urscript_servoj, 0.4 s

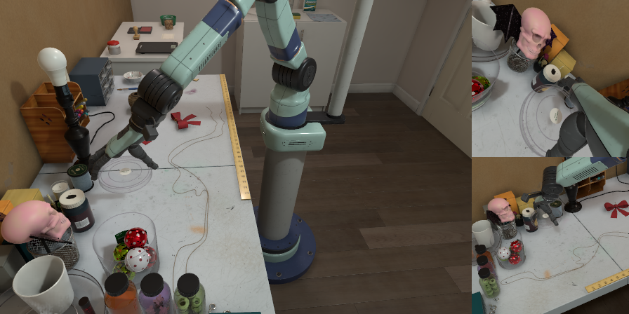R joints -41 38 0 83 -33 37 60, 532 395 874, -8 0 -100, 99 7 -8, 96, tips -4 -12 119, 21 131 107, 4 131 107, -12 131 105, -31 125 83. Camera 355 1004 1394, -11 -78 -61, -99 11 4
servoj([-0.7239, 0.6555, 0.0075, 1.4459, -0.5712, 0.6529, 1.0468])
rq_move(0)
set_thumb([-0.004, -0.012, 0.119])
set_index([0.021, 0.131, 0.107])
set_middle([0.004, 0.131, 0.107])
set_ring([-0.012, 0.131, 0.105])
set_little([-0.031, 0.125, 0.083])

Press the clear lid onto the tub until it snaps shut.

servoj([-0.8052, 0.7110, 0.0536, 1.2541, -0.5845, 0.8017, 1.0555])
set_thumb([-0.005, -0.009, 0.120])
set_index([0.021, 0.129, 0.107])
set_middle([0.004, 0.130, 0.109])
